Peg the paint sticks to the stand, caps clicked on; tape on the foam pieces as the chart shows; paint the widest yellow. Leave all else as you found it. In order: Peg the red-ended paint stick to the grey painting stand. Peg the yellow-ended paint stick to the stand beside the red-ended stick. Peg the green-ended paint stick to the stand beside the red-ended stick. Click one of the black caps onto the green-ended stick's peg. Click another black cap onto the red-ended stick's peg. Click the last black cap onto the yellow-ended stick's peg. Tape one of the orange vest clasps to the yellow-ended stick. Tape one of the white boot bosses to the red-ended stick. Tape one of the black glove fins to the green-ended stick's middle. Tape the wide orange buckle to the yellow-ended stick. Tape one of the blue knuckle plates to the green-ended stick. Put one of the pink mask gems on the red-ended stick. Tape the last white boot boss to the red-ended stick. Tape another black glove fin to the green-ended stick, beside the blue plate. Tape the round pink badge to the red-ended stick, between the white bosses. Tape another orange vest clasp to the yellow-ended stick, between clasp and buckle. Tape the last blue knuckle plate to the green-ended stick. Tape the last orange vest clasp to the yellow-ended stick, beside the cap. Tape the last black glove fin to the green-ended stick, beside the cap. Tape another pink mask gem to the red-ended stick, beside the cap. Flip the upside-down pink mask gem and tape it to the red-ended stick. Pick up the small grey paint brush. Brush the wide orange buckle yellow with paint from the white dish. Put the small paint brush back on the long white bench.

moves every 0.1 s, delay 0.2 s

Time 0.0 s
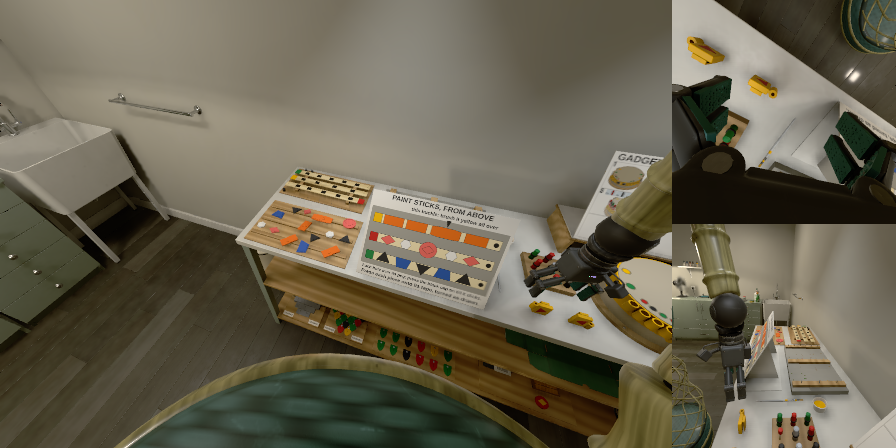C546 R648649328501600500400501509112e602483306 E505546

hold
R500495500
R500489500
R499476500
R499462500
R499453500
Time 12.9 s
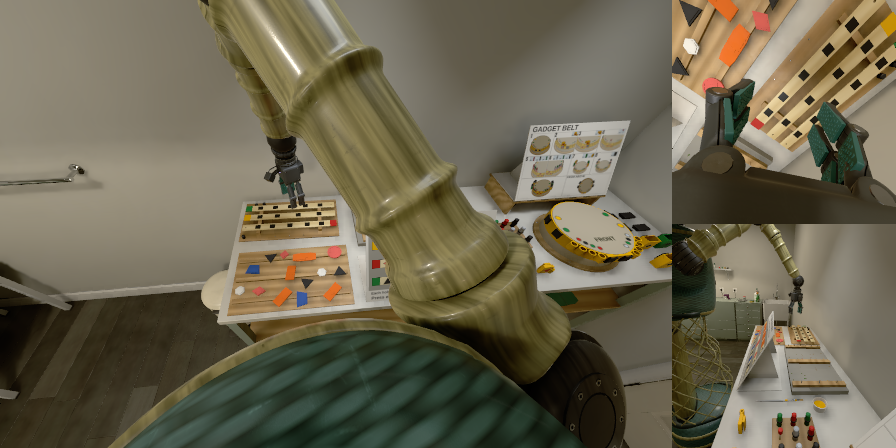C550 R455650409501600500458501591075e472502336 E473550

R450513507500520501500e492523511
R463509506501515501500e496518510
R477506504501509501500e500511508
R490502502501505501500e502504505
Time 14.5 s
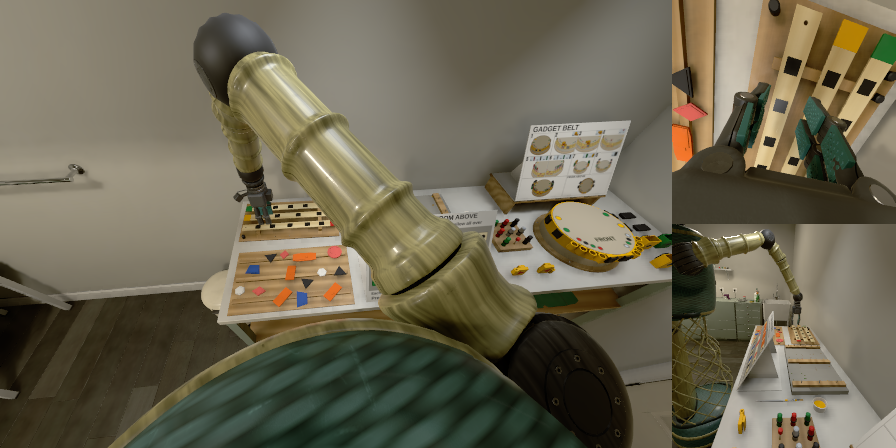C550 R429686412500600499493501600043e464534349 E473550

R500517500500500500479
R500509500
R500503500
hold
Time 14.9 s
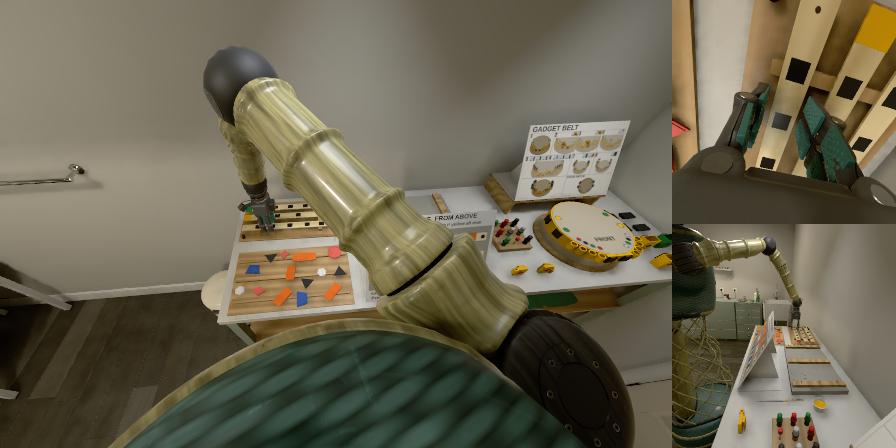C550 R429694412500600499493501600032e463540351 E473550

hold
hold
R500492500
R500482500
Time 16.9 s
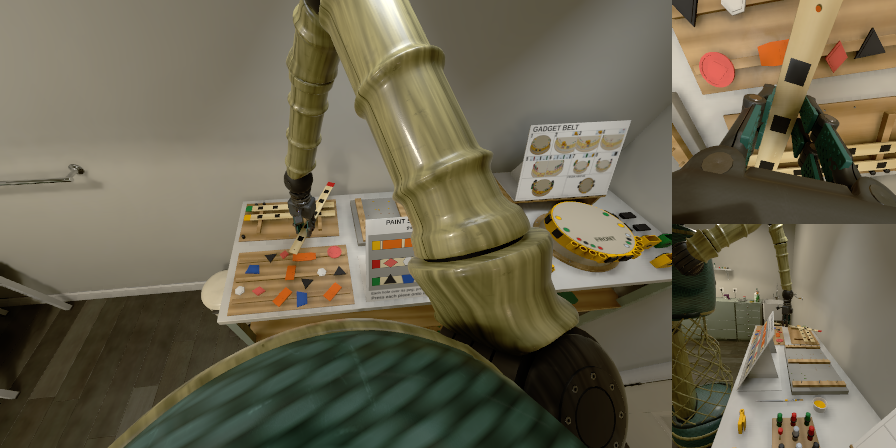C550 R476673387500600500402500521031e506502358 E473550

R537500494500468499500
R533501508500468499500
R527500526500469500500
R525500540500469500500
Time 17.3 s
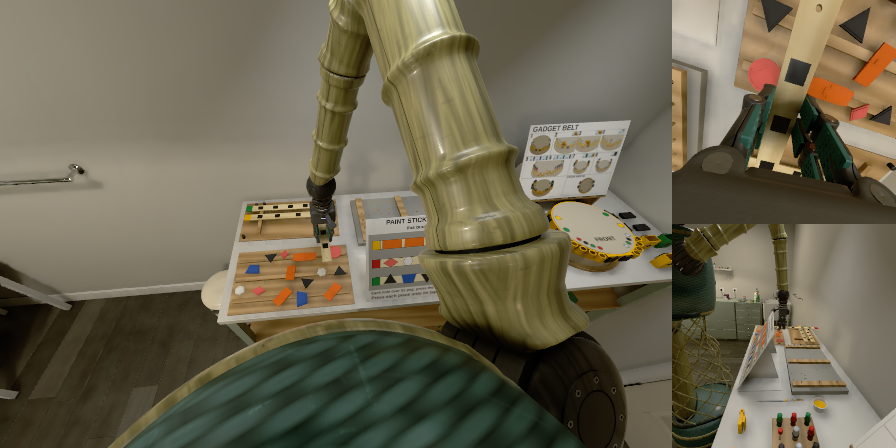C550 R493673383500600500403500474031e520501361 E473550

R532501545500471500500e570519521
R541503542501473500500e573520516
R551503530501477500500e568516508
R558503519501481500500
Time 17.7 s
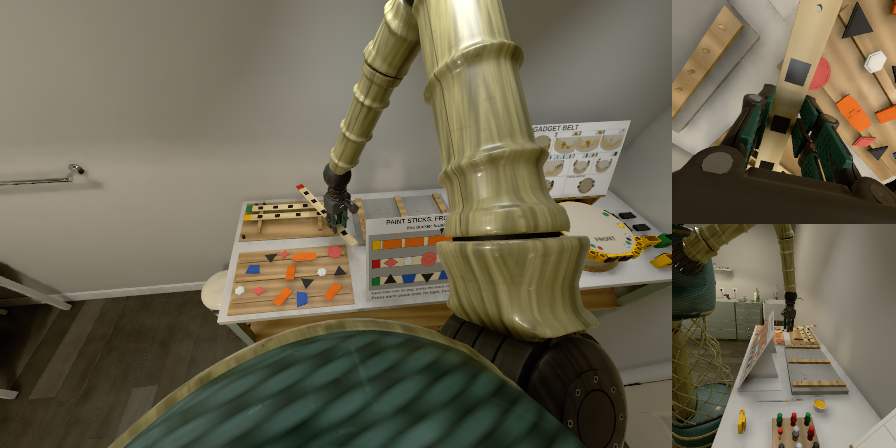C550 R506673399500600499425500434031e550508369 E473550

R560502513501484500500
R560503510500485500500
R560503511500485499500e560513490
R562504511500485499500e561515487
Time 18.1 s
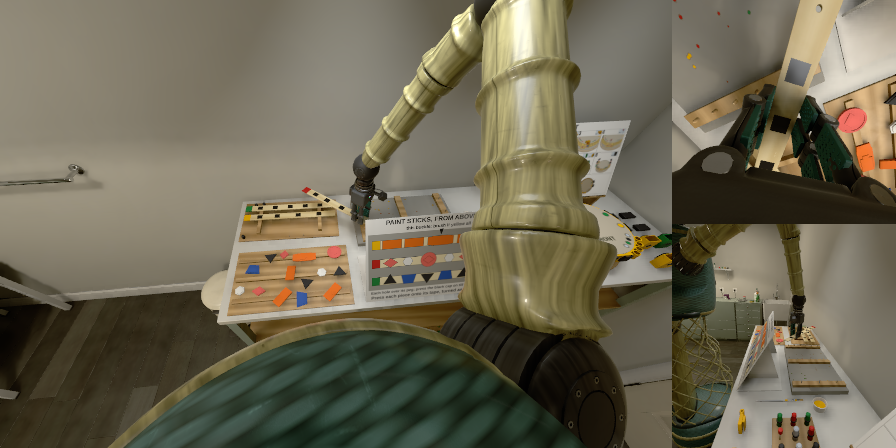C550 R527675407499600500444500417031e571512369 E473550

R561504511501485500500e558515484
R561503510501485500500e557517481
R560503511500485499500e554518479
R560503511500484499500e552521478
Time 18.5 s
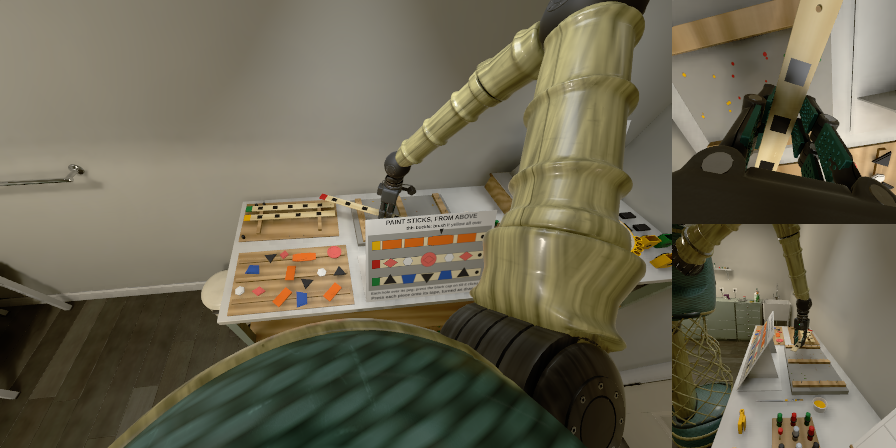C550 R557677412499600500467500406031e604521361 E473550

R561504511500484499500e548521477
R561503511500485500500e544521476
R558503510500486500500e539521477
R551502510501487499500e532518479
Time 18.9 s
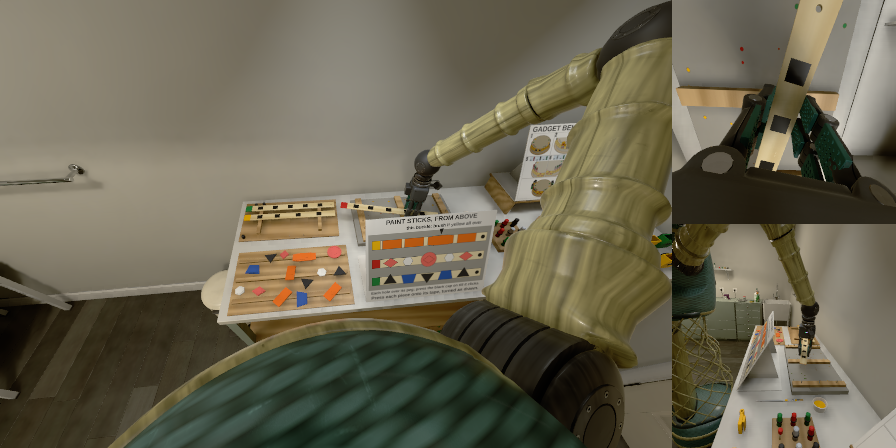C550 R580678417500600500488500401031e622528353 E473550

R537501508501490499500
R523500504500494499500
R509498502
hold
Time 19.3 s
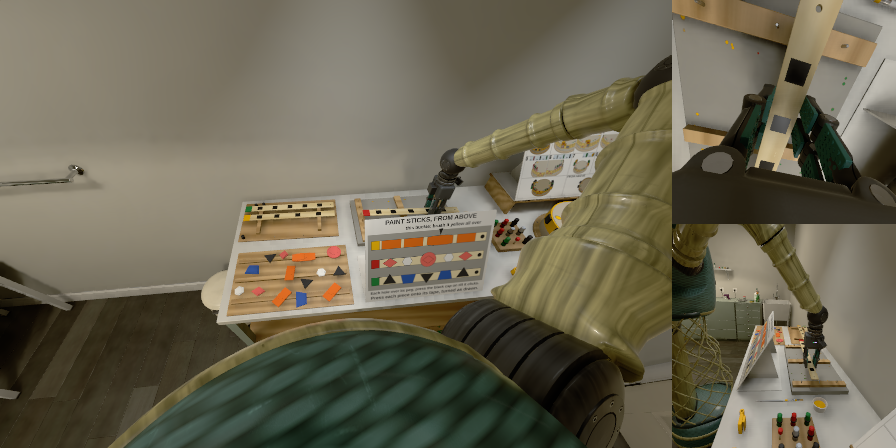C550 R602680421499600500508500400031e635536343 E473550

R496497498
hold
hold
hold
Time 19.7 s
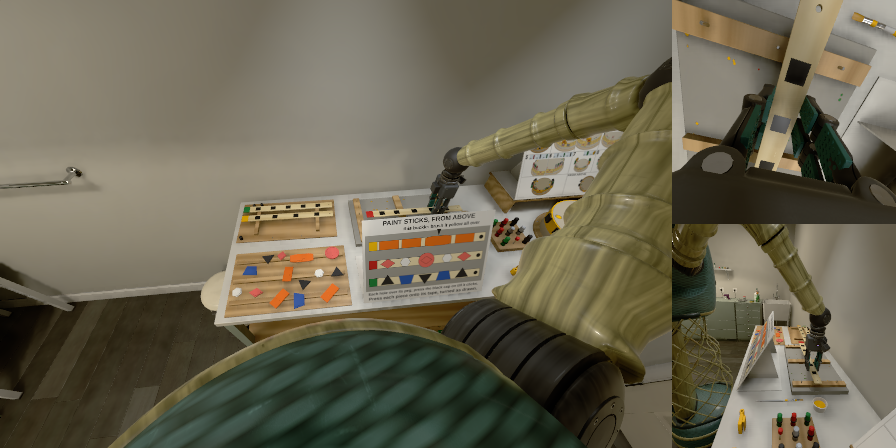C550 R601680419500600500508500400031e630534341 E473550

R495497497
R494497497
R493497497
hold
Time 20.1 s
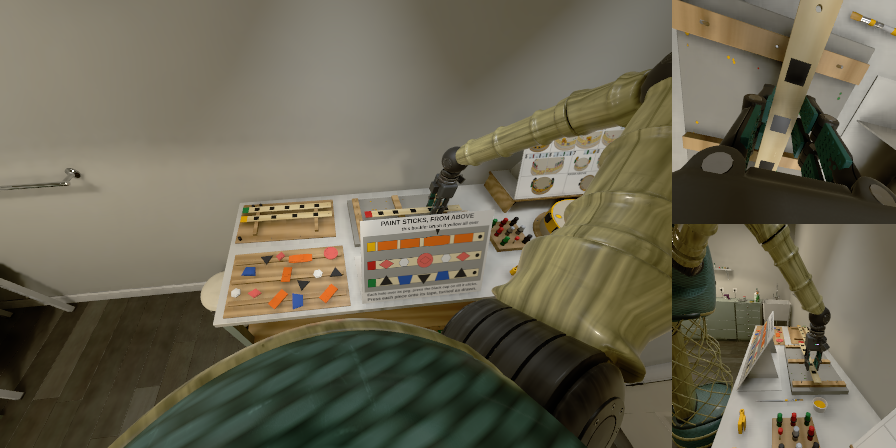C550 R599679418500600500508500400031e628532340 E473550

hold
hold
hold
hold
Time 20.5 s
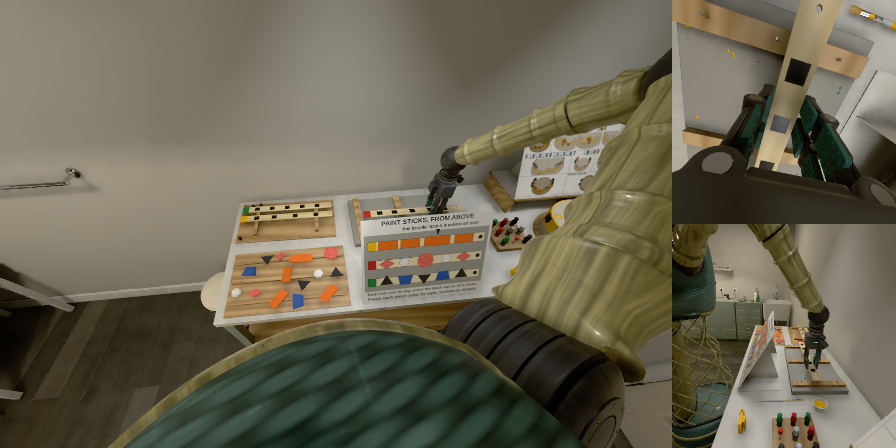C550 R598678418500600500508500400031e629532341 E473550

R495504504
R489508509
R485511512500499500500
R485512513e495520513
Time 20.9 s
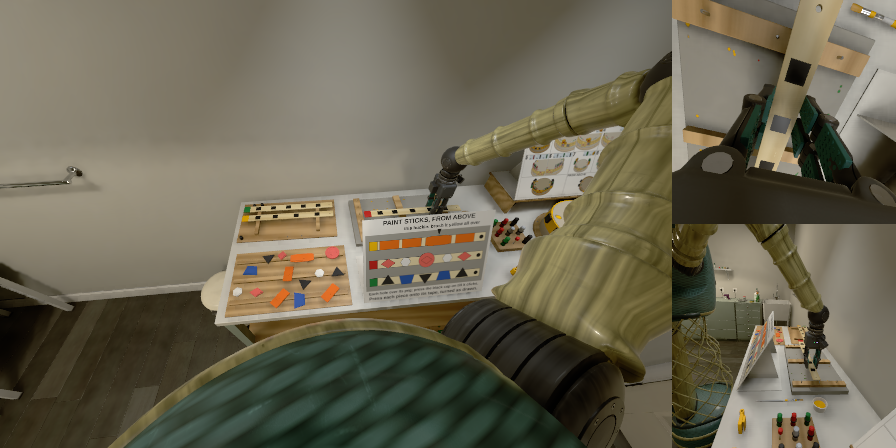C550 R599679420500600500508500400031e631534343 E473550

R489512510
R496510504501500501500
R500506501
R501503500
